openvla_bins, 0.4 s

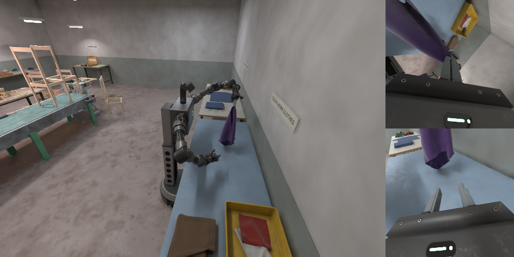R 234 252 1544, 57 -10 82, 82 18 -55, 42. L 426 -234 1634, -18 91 -38, 19 -35 -92, 1. Base. Camera 1180, 2 -86 -50

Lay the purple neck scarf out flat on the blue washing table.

128 128 128 128 128 128 97 126 143 135 128 129 128 0 128 128 128
